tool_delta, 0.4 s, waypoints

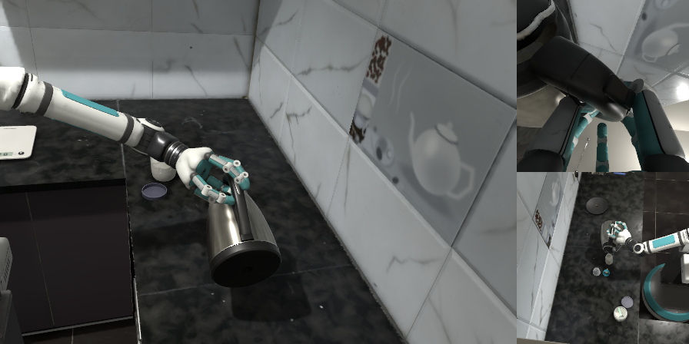R 24 569 776, 88 21 -43, -12 -77 -63, 38, tips 0 -7 141, 26 -13 145, 15 19 152, -30 39 148, -10 -3 146. Camera 854, 7 55 83, 99 -12 0

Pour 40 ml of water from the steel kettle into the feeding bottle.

R504502498499501499497t500513489i499499500m497497499r500500500l512503492
